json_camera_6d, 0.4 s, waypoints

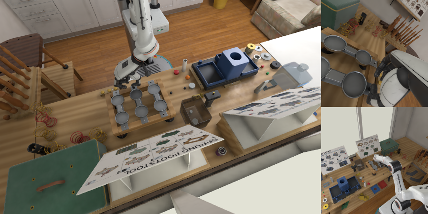R -177 -114 844, 3 45 89, -99 14 -3, 12, tips 24 44 152, 25 91 157, 9 62 105, -14 57 94, -30 55 85. Base. Camera 798, -2 -46 -89
{"arm": {"position": [-0.177, -0.114, 0.844], "rotation": [0.138, 0.880, -0.454, -0.990, 0.137, -0.034], "gripper": 0.012, "thumb": [0.024, 0.044, 0.152], "index": [0.025, 0.091, 0.157], "middle": [0.009, 0.062, 0.105], "ring": [-0.014, 0.057, 0.094], "little": [-0.030, 0.055, 0.085]}, "base": [0.000, 0.000, 0.000]}

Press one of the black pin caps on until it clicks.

{"arm": {"position": [-0.178, -0.116, 0.841], "rotation": [0.138, 0.885, -0.445, -0.990, 0.135, -0.039], "gripper": 0.016, "thumb": [0.026, 0.040, 0.159], "index": [0.025, 0.091, 0.157], "middle": [0.009, 0.062, 0.104], "ring": [-0.014, 0.057, 0.094], "little": [-0.030, 0.055, 0.085]}, "base": [0.000, 0.000, 0.000]}
